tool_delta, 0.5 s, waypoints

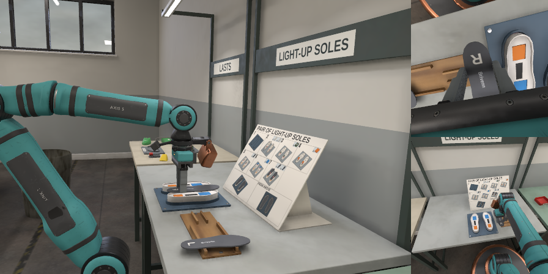R -70 306 972, 0 100 -1, -28 1 96, 45. Camera 398, 0 15 99, 100 -2 0

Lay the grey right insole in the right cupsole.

R480580516499500500495
